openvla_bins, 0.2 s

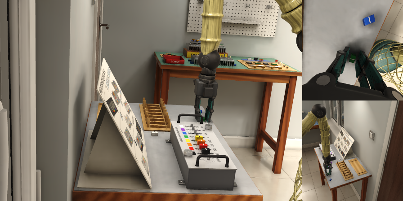R 207 63 1666, -7 96 28, 99 4 12, 28. Camera 517, 7 -96 -28

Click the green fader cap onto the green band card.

128 129 128 128 128 128 64
